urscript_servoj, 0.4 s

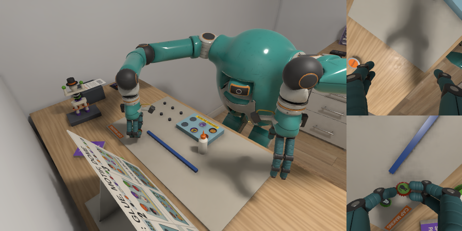R joints 110 50 -69 76 91 -94 9, 601 -134 30, -1 1 -100, 74 67 0, 22, tips 0 -22 129, 12 17 130, -12 16 130. L joints 125 98 -81 117 -69 94 -97, 427 318 131, 0 0 -100, -82 -57 0, 126, tips 0 73 146, 12 -71 147, -12 -71 147. Torso joints 381. Base. Camera 880 443 557, -51 -63 -59, -75 66 -5
servoj([1.9158, 0.8652, -1.2041, 1.3240, 1.5906, -1.6422, 0.1529]) # right
rq_move(211) # right
set_thumb([0.000, -0.022, 0.129]) # right
set_index([0.012, 0.017, 0.130]) # right
set_middle([-0.012, 0.016, 0.130]) # right
servoj([2.1818, 1.7050, -1.4149, 2.0460, -1.2083, 1.6472, -1.6989]) # left
rq_move(0) # left
set_thumb([0.000, 0.073, 0.146]) # left
set_index([0.012, -0.071, 0.147]) # left
set_middle([-0.012, -0.071, 0.147]) # left
set_torso([0.381])
set_base([0.000, 0.000, 0.0000])

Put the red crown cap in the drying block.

servoj([1.9158, 0.9313, -1.1740, 1.6828, 1.6376, -1.6603, 0.4533]) # right
rq_move(241) # right
set_thumb([0.000, -0.019, 0.128]) # right
set_index([0.012, 0.014, 0.130]) # right
set_middle([-0.012, 0.014, 0.130]) # right
servoj([2.1822, 1.7058, -1.4146, 2.0458, -1.2083, 1.6472, -1.6993]) # left
set_base([0.000, 0.000, 0.0001])
